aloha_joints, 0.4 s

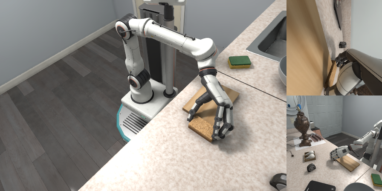R joints -90 -7 103 -70 62 -6, 245 527 29, 73 -6 -68, 9 100 2, 99, tips 21 7 177, 30 128 178, 5 127 178, -17 124 173, -39 125 156. Torso joints 184. Camera 624 625 671, -44 -47 -76, -63 77 -12
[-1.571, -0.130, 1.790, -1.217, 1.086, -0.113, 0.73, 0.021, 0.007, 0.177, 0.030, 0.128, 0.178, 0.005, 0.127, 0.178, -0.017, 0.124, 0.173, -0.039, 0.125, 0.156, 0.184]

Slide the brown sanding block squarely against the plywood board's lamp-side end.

[-1.574, -0.149, 1.808, -1.210, 1.090, -0.120, 0.62, 0.022, 0.018, 0.177, 0.030, 0.120, 0.178, 0.006, 0.125, 0.178, -0.017, 0.124, 0.173, -0.039, 0.126, 0.155, 0.183]
